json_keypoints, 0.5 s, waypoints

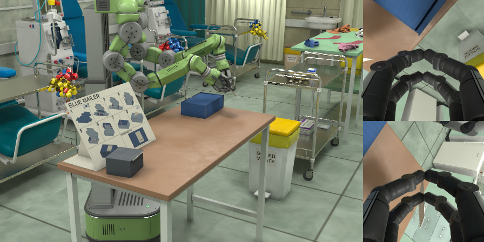R 594 -56 145, 75 24 -61, 58 19 79, 0, tips 18 -5 146, 18 8 146, -18 7 147, -18 -6 146. L 604 62 133, 25 -11 -96, -10 99 -13, 0, tips 19 7 146, 18 -6 146, -18 -7 146, -18 6 146. Base. Camera 331 -2543 794, 0 95 -32, 100 0 0
{"right": {"points": [503.5, -84.8, 218.2, 588.2, -57.5, 137.2, 599.8, -53.7, 153.0], "thumb": [18.4, -4.5, 145.8], "index": [18.4, 8.5, 146.2], "middle": [-18.4, 6.8, 146.5], "ring": [-18.4, -6.0, 146.2]}, "left": {"points": [574.2, 74.8, 248.1, 603.3, 71.9, 131.3, 605.2, 52.2, 133.9], "thumb": [18.5, 6.8, 145.5], "index": [18.4, -6.2, 146.2], "middle": [-18.4, -7.1, 145.5], "ring": [-18.4, 5.9, 145.8]}, "base": [0.0, 0.0, 0.000]}

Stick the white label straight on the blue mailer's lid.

{"right": {"points": [380.1, -80.8, 197.8, 465.8, -24.0, 135.2, 473.7, -19.7, 153.0], "thumb": [18.4, -1.8, 144.5], "index": [18.4, 4.7, 144.7], "middle": [-18.4, 1.5, 144.4], "ring": [-18.4, -0.9, 143.7]}, "left": {"points": [554.3, 40.2, 252.5, 576.9, 38.9, 134.2, 575.1, 18.5, 135.9], "thumb": [18.5, 4.3, 144.3], "index": [18.4, -1.7, 144.9], "middle": [-18.4, -4.0, 144.1], "ring": [-18.4, 2.7, 144.4]}, "base": [0.0, -0.1, 0.000]}
